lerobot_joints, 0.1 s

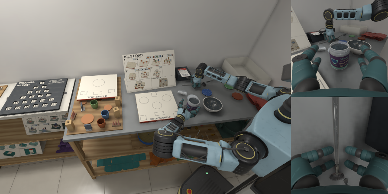R joints 58 25 -46 47 38 -80 45, 646 -337 0, 19 -18 -97, 82 -52 26, 22, tips 19 -19 109, 19 19 109, -19 19 109, -19 -19 109. L joints 87 42 -129 105 -114 -33 -84, 455 -21 112, 26 -96 -9, -96 -27 0, 100, tips 19 58 131, 19 -58 131, -19 -58 131, -19 58 131. Torso joints 719. Base. Camera 102 667 918, 53 -45 -72, -63 -78 2
{"right_j1.pos": 58.0, "right_j2.pos": 25.1, "right_j3.pos": -46.0, "right_j4.pos": 47.0, "right_j5.pos": 37.7, "right_j6.pos": -79.9, "right_j7.pos": 44.6, "right_grip.pos": 19, "right_thumb_x.pos": 18.6, "right_thumb_y.pos": -18.9, "right_thumb_z.pos": 108.5, "right_index_x.pos": 18.6, "right_index_y.pos": 18.9, "right_index_z.pos": 108.7, "right_middle_x.pos": -18.6, "right_middle_y.pos": 18.7, "right_middle_z.pos": 108.5, "right_ring_x.pos": -18.6, "right_ring_y.pos": -19.1, "right_ring_z.pos": 108.6, "left_j1.pos": 87.1, "left_j2.pos": 41.5, "left_j3.pos": -128.9, "left_j4.pos": 105.5, "left_j5.pos": -113.7, "left_j6.pos": -33.2, "left_j7.pos": -83.6, "left_grip.pos": 89, "left_thumb_x.pos": 18.5, "left_thumb_y.pos": 58.0, "left_thumb_z.pos": 130.8, "left_index_x.pos": 18.6, "left_index_y.pos": -58.0, "left_index_z.pos": 131.1, "left_middle_x.pos": -18.6, "left_middle_y.pos": -57.6, "left_middle_z.pos": 131.3, "left_ring_x.pos": -18.6, "left_ring_y.pos": 58.0, "left_ring_z.pos": 131.3, "t1.pos": 718.5, "forward.pos": 0.0, "left.pos": 0.0, "turn_left.pos": 0.0}

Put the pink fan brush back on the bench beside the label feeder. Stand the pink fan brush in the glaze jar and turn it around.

{"right_j1.pos": 58.1, "right_j2.pos": 25.6, "right_j3.pos": -45.9, "right_j4.pos": 48.3, "right_j5.pos": 37.8, "right_j6.pos": -81.0, "right_j7.pos": 45.0, "right_grip.pos": 20, "right_thumb_x.pos": 18.6, "right_thumb_y.pos": -19.4, "right_thumb_z.pos": 108.6, "right_index_x.pos": 18.6, "right_index_y.pos": 19.6, "right_index_z.pos": 108.7, "right_middle_x.pos": -18.6, "right_middle_y.pos": 19.5, "right_middle_z.pos": 108.5, "right_ring_x.pos": -18.6, "right_ring_y.pos": -19.5, "right_ring_z.pos": 108.5, "left_j1.pos": 87.1, "left_j2.pos": 41.6, "left_j3.pos": -128.9, "left_j4.pos": 105.5, "left_j5.pos": -113.7, "left_j6.pos": -33.2, "left_j7.pos": -83.6, "left_grip.pos": 90, "left_thumb_x.pos": 18.5, "left_thumb_y.pos": 58.2, "left_thumb_z.pos": 131.6, "left_index_x.pos": 18.6, "left_index_y.pos": -58.4, "left_index_z.pos": 131.4, "left_middle_x.pos": -18.6, "left_middle_y.pos": -57.8, "left_middle_z.pos": 131.3, "left_ring_x.pos": -18.6, "left_ring_y.pos": 58.4, "left_ring_z.pos": 131.1, "t1.pos": 718.6, "forward.pos": 0.0, "left.pos": 0.0, "turn_left.pos": 0.0}
